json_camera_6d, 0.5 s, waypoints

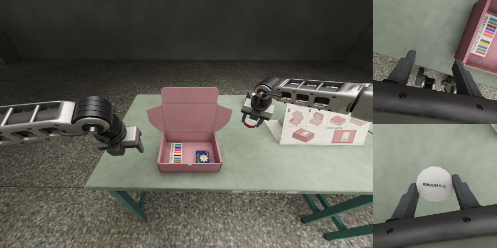R 304 -10 606, 14 54 83, 86 35 -37, 55. L -191 89 440, -2 52 86, 100 -7 6, 61. Base. Head 0 43. Camera 528, 0 -73 -68
{"right": {"position": [0.304, -0.010, 0.606], "rotation": [0.492, -0.768, 0.410, 0.858, 0.351, -0.375], "gripper": 0.055}, "left": {"position": [-0.191, 0.089, 0.440], "rotation": [-0.089, -0.854, 0.513, 0.996, -0.065, 0.063], "gripper": 0.061}, "base": [0.000, 0.000, 0.000], "head": [0.000, 0.751]}

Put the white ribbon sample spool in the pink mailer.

{"right": {"position": [0.278, -0.022, 0.571], "rotation": [0.436, -0.787, 0.437, 0.891, 0.309, -0.332], "gripper": 0.052}, "left": {"position": [-0.191, 0.089, 0.441], "rotation": [-0.088, -0.854, 0.514, 0.996, -0.065, 0.064], "gripper": 0.061}, "base": [0.000, 0.000, 0.000], "head": [0.001, 0.749]}
